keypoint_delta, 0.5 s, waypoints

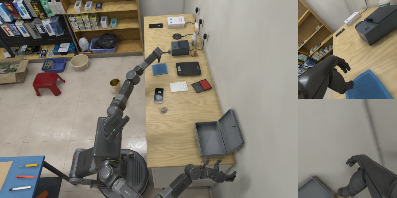R 382 1163 336, 68 42 59, 66 -1 -75, 80, tips 15 0 124, 24 94 125, 6 95 125, -10 40 66, -21 39 60. L 22 1309 1392, 0 100 5, 7 5 -100, 32, tips 15 -23 124, 24 -70 125, 6 -70 125, -10 -40 66, -21 -39 60. Base. Camera 2275, -4 81 58, 100 5 0

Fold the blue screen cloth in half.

R500500500503500497497500503t500501500i500500500m500500500r500500500l500500500 L502549497504497485501502494t500501500i500501500m500500500r500500500l501500500
